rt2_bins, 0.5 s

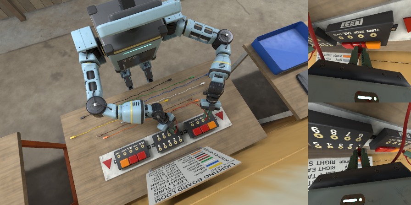R 620 25 964, 57 31 -76, -48 88 -1, 11. L 628 255 966, 56 -33 -76, 51 86 0, 11. Base. Camera 689 -137 1885, -30 13 -95, 40 91 0

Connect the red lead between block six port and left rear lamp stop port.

0 127 129 120 128 128 128 255 126 126 119 128 128 128 255 128 128 128
